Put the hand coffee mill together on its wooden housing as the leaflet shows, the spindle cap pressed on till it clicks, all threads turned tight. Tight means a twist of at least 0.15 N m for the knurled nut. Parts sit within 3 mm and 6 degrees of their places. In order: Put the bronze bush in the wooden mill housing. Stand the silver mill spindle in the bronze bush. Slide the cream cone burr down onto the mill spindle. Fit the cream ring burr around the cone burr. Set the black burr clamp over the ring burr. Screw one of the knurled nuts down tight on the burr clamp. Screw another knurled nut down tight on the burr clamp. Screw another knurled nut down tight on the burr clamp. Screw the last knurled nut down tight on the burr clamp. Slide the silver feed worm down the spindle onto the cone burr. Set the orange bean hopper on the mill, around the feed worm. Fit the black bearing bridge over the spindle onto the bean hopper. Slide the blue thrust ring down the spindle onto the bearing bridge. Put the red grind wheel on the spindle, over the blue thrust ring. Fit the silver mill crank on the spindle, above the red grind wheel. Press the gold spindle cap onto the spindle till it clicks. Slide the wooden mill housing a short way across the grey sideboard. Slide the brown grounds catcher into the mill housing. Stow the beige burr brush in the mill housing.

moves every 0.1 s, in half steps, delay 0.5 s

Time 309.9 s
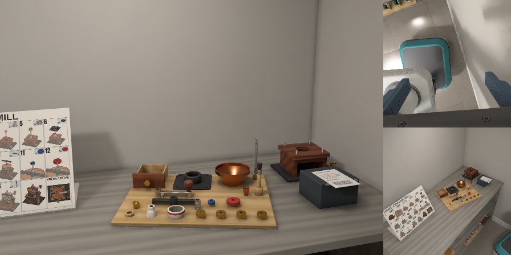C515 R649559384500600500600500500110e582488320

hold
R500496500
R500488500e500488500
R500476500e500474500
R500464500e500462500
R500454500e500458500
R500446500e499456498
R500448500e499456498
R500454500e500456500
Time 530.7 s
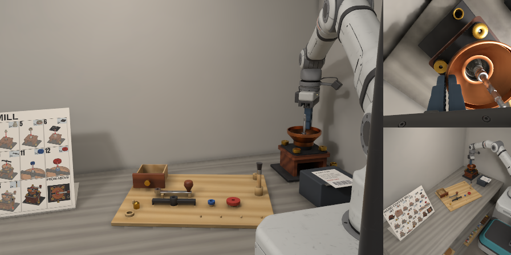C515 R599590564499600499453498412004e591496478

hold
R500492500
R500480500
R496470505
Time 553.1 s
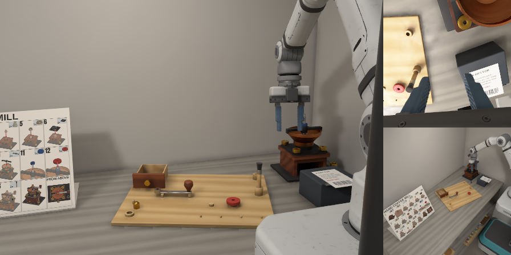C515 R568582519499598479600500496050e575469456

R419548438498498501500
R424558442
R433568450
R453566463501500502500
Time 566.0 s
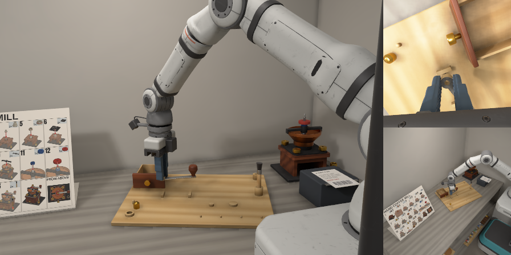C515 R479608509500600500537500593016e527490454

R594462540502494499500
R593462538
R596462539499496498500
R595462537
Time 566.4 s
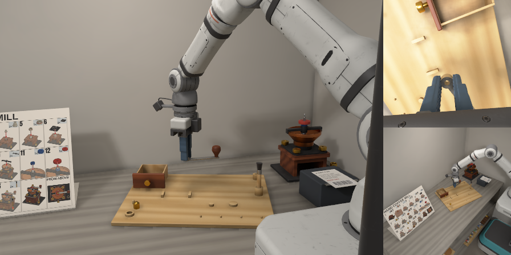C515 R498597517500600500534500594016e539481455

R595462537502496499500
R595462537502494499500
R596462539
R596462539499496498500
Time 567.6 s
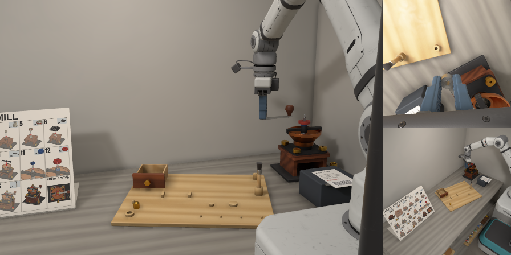C515 R559573541500600500525500597016e571472459

R553514518
R529512509
R511508502
hold
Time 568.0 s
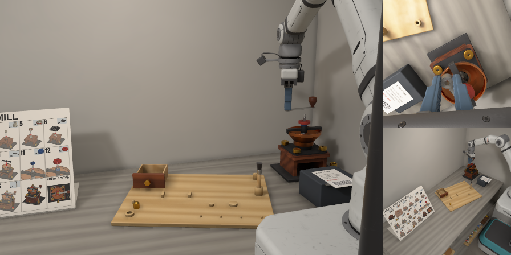C515 R580569548500600499521501598016e581474463

hold
hold
R500500500500508500500
R500502500500516500500
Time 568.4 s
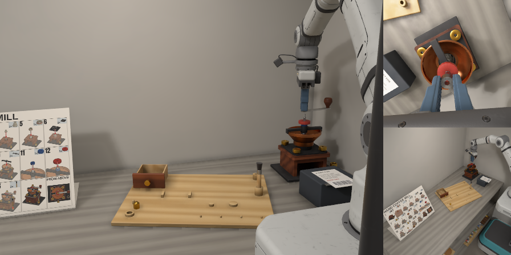C515 R592572552500600500520500598016e586478466

R500508500499520498500
R500512500499518498500
R500518500
R500520500500504500500
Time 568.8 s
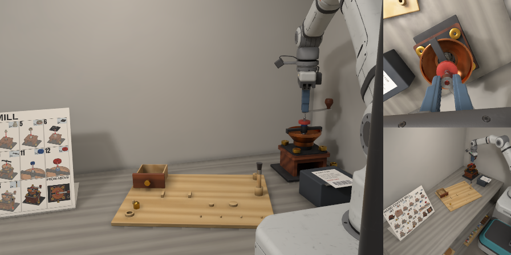C515 R592572552500600500523500597016e587478466

R499522498
R499520498
R500514500
R500510500
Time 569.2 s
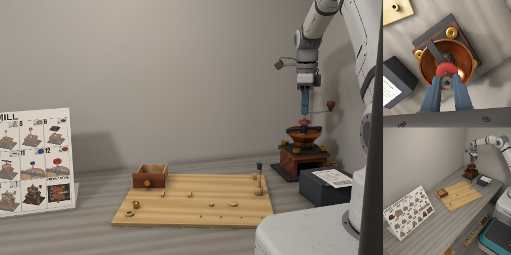C515 R592575552501600499534500594016e587479467

hold
hold
R502504499500500500511
hold
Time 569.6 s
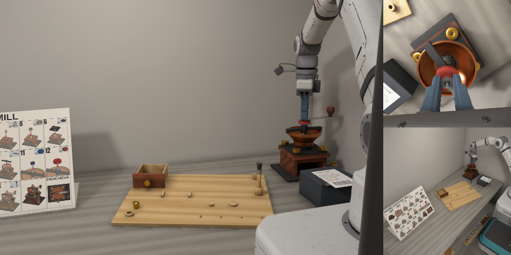C515 R592579552501600499534501594016e587481468

hold
hold
hold
hold
R500492500
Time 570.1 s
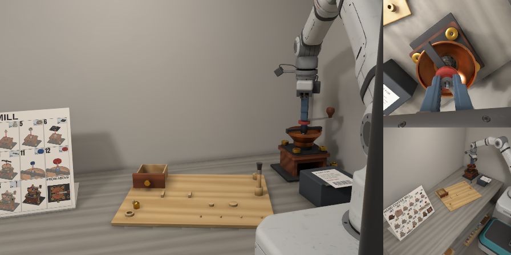C515 R592579552501600500534500594016e587481468

R500474500
R496454498
R494444495
R478456487
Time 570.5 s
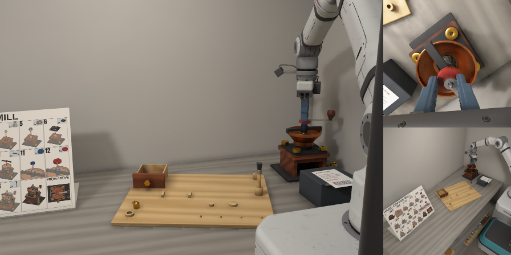C515 R592580552501600500534500594027e587481468

R449480475
R424504462
R411518454500502500500
R409526451
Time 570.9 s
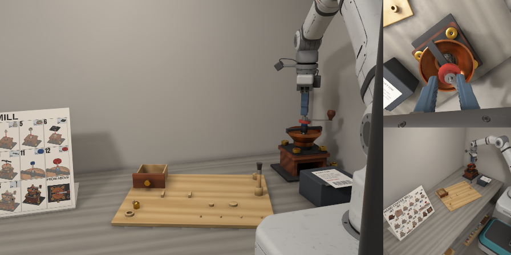C515 R592573552501600500534500594027e586479467

R407530452
R407530452
R407528452498502501500
R407528452
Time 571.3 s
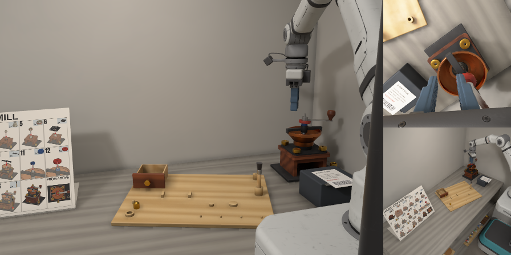C515 R578571545501600500535500594027e580472461

R407528452
R406528450501502502500
R407528452
R407530452
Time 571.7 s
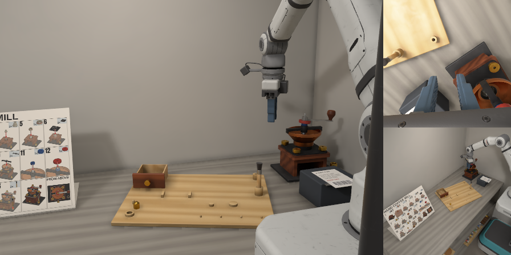C515 R558577535501600500536500593027e571470457

R407530452
R407528452498502501500
R408528449
R408530449
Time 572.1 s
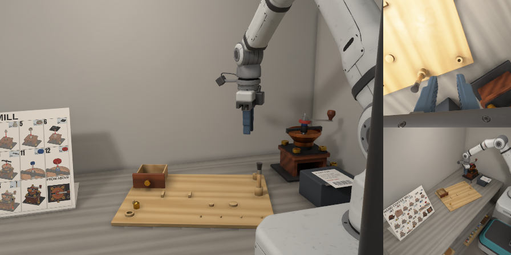C515 R540583526501600500537500593027e564469454

R407530452501502502500
R407528452
R407528452
R407530452
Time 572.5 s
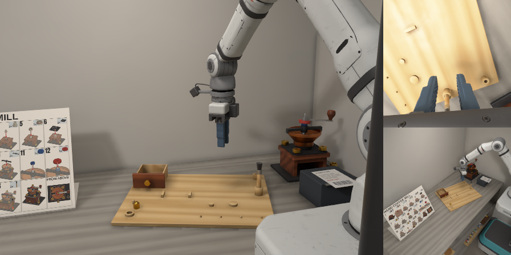C515 R521589516501600500538500593027e553470452

R407532455498502501500
R407532455
R406534457
R407536459
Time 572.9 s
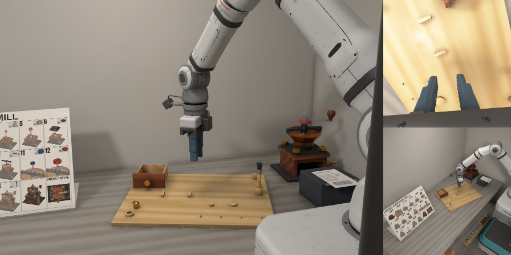C515 R501595505501600500539500592027e542474449

R413538463
R426536470
R447528482
R468516491
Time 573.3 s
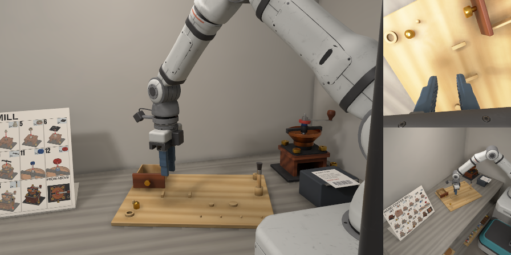C515 R481602496501600500540500592027e530480446

hold
R499500498
hold
hold
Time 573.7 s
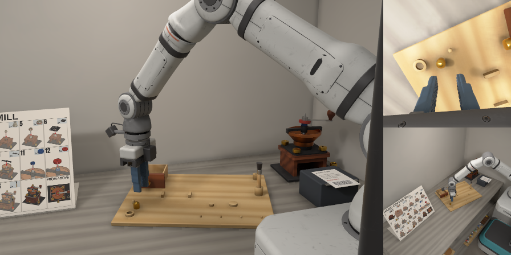C515 R464610489501600500540500592027e518489444

R500514500
R503528500
R503538500
R500538500
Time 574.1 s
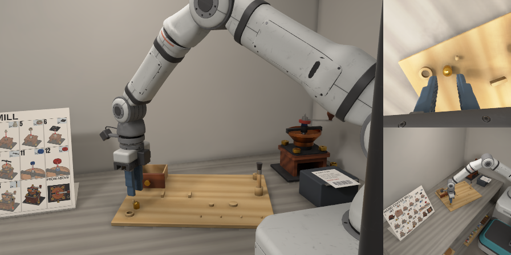C515 R461611488500600500540500592027e516492444

R500532500
R500522500
R500510500
hold
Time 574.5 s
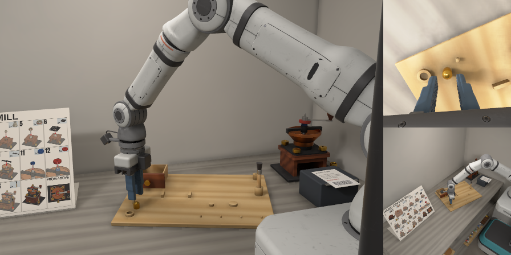C515 R461615488500600500540500592027e515494444

hold
R500498500500502500482
hold
hold
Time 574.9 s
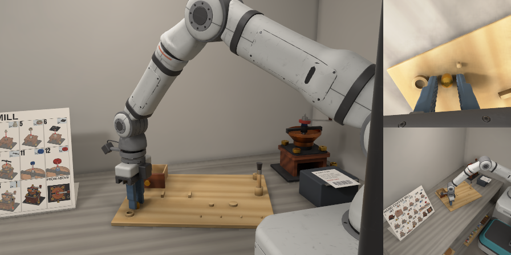C515 R461621488500600500540500592027e513498446

hold
hold
hold
hold
hold
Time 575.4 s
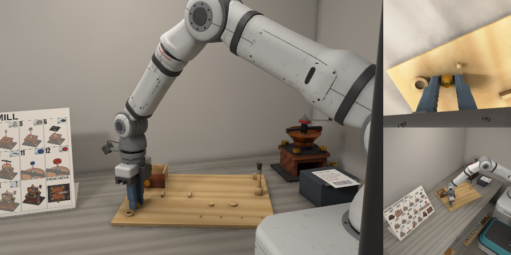C515 R461621488500600500540500592017e513498446

R500488500
R503476500
R515472504
R532472509
R554462520
R574452530
R586448536
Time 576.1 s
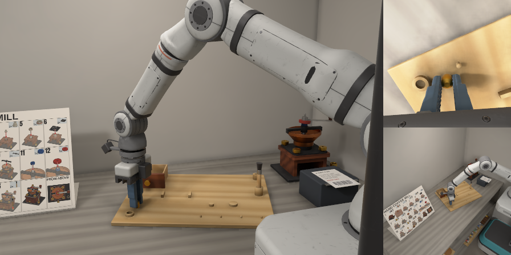C515 R461620489500600500540500592016e513498446

R590452541
R589454543
R591456545
R592456547
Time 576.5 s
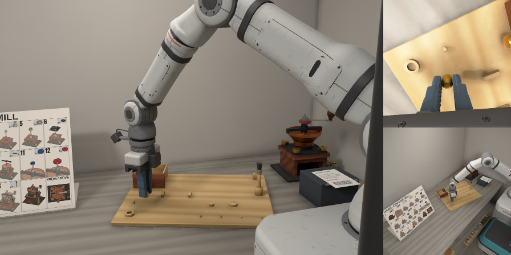C515 R470613491500600500540500592016e518491446

R593458548
R591460549
R590462551502498499500
R591462549
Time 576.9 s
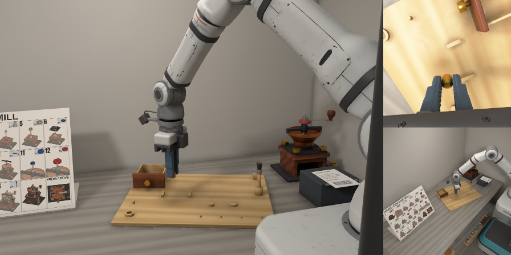C515 R489602500500600500540501592016e531481448

R591460549
R591460549
R591462549
R591462549
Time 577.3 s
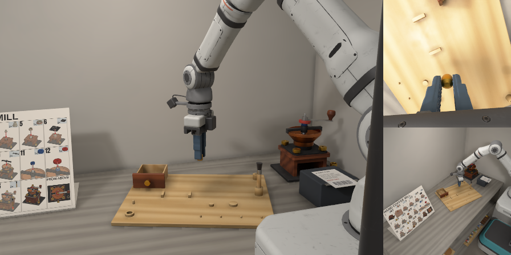C515 R508594510500600500540501592016e544474450

R591462549
R591460549
R590460551
R591462549
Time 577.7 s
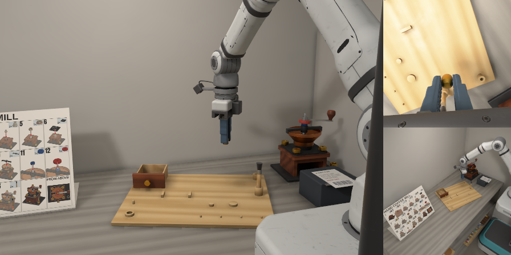C515 R530585522500600500539500592016e558470453

R593466548
R593470548
R596474549
R597480547
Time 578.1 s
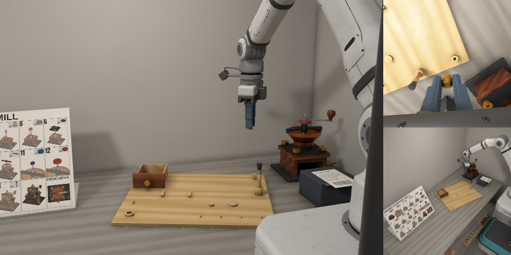C515 R549576532500600500539500592016e567469455

R598488545
R591500539
R580512531
R554516520
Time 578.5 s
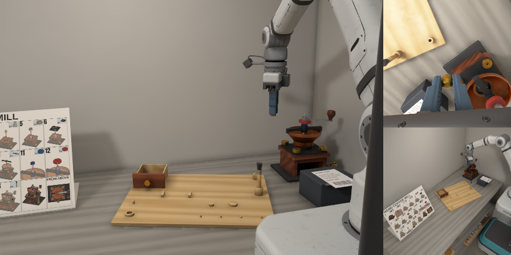C515 R567570541500600500539500592016e574470458

R530512510
R511506502
R504502499
hold
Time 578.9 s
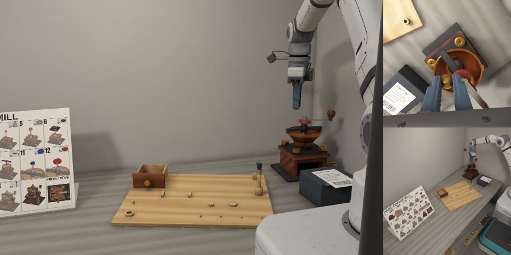C515 R589570551499600500539501592016e585476465

hold
R501504504
R503508508499500498500
R502514506
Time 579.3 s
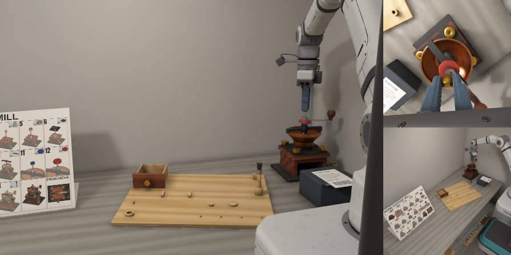C515 R593571552500600500539500592016e587478466

R498514501
R498510494
R498508491
R497510492
R496512495
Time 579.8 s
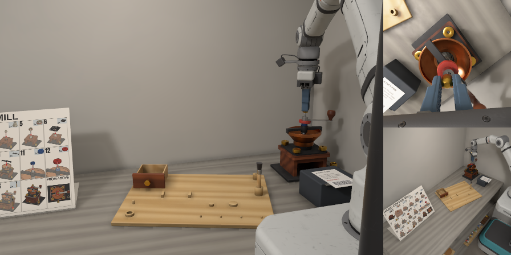C515 R593572553500600500540500592016e587479467

R498512497
R500514497
R500520497
R499524498
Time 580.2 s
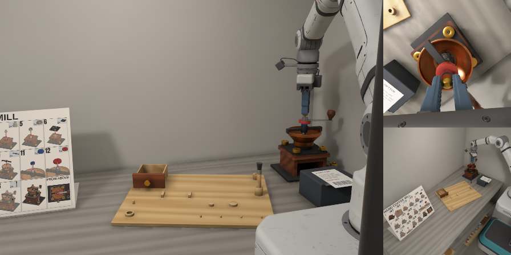C515 R593575552501600500539500592016e587479467

hold
R500520497
hold
hold
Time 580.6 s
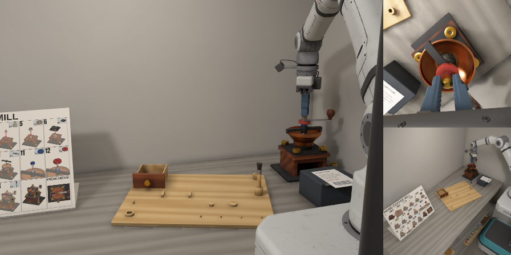C515 R592576552501600500539500592016e587479467

R500510500
R500504500
R500498500
R499492498
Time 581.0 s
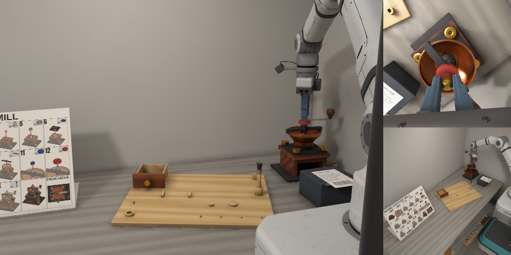C515 R592577552501600500539499592016e587480467

hold
R500494500
hold
hold
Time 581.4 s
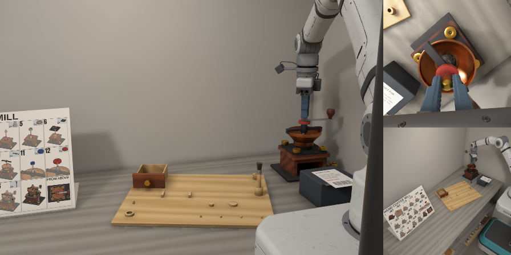C515 R592577552501600500539500592016e587480467

R499498498
R496500498
R496502498
R496504498500500500510
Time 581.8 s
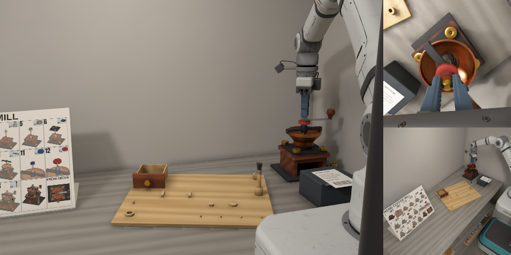C515 R592577552501600499539500592016e587479467

R499504498500500500509
hold
hold
hold
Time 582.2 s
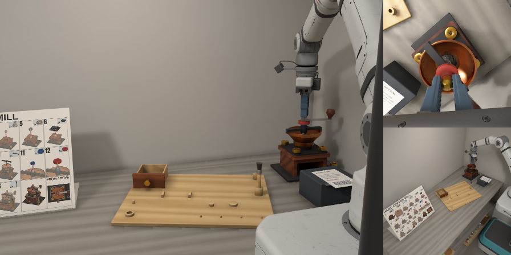C515 R592577552501600500539500592016e586479467

hold
R500496500
R500480500
R502462496501502502500
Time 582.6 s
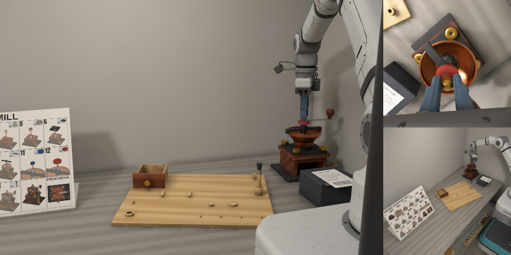C515 R592577552501600500539500592022e586479467

R505454486504516505500
R511460474503530508535
R518488464506546511500
R521520457510556513500
R523544453511560512500
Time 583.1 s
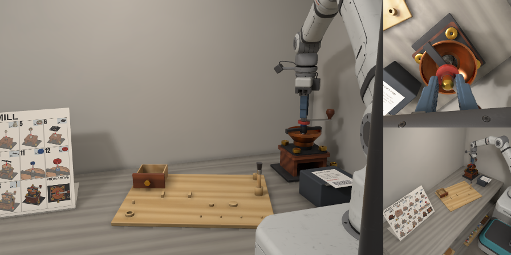C515 R592575552501600500540500592025e586478466

R524558455511560512500
R525574457513560510500
R525586459513558508500
R521596465512548506500
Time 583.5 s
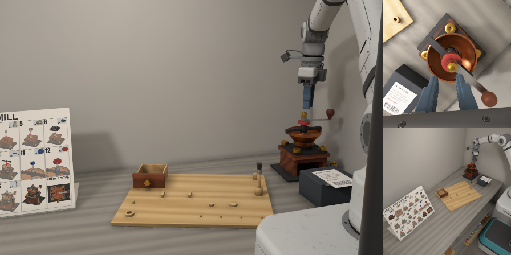C515 R594570546495600504562500579029e589470458

R517602473511538504500
R513604480507526502500
R508598487504516499500
R504576492502508499500
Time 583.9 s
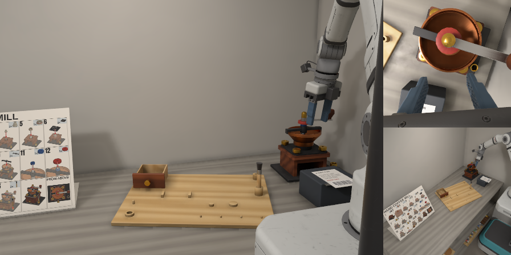C515 R599584536492598516590500544060e593468455

R500550497500504500500
R500524500
R500508500
hold
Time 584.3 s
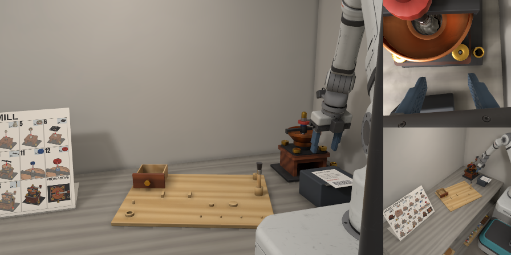C515 R602605531495597525598500520060e595475462

hold
R500518500
R500536503
R501544504
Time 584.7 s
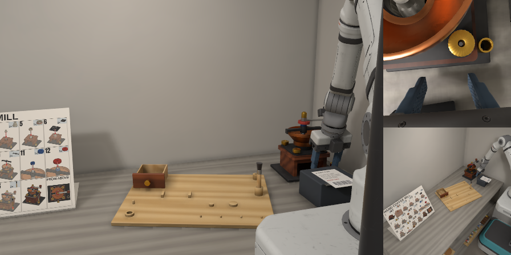C515 R603615530496597525599500517060e596479466

R498538504
R499526506
R498514511
R494504519
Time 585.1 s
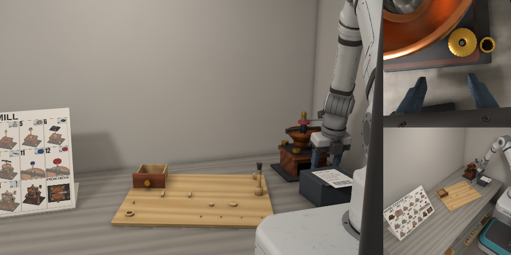C515 R603617530496597525599500517060e596480467

R489500523
R486496538
R484496552
R480496564
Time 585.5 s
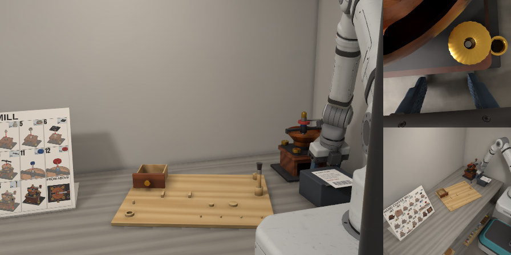C515 R603624532496597525598500517060e597487472

R480496570
R478496571
R477494569
R478494571
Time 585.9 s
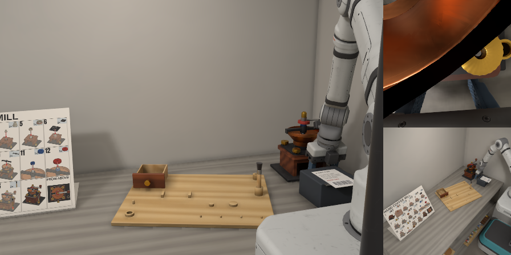C515 R601625533496598522598500518060e595488473

R478494568
R478494568
R479492565
R482494560
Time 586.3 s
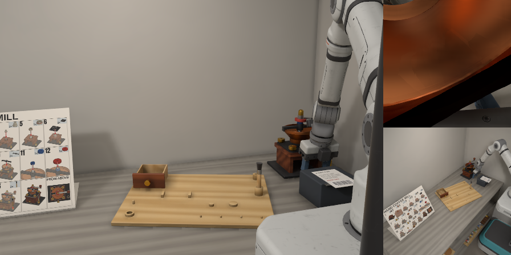C515 R598625540496598521598500518060e593491475

R486494552
hold
R494492532
R497492517
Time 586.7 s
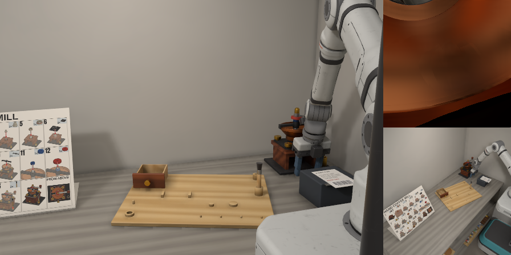C515 R594625547496598520598500518060e591495478

R501486502
R502468493
R502450486
R502448486503500500500
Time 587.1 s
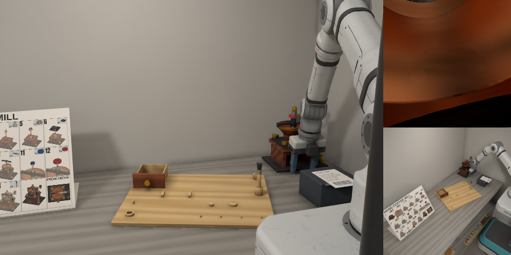C515 R593625552496598521598500517060e589497479

R501458492
R500478497
R500492497
hold
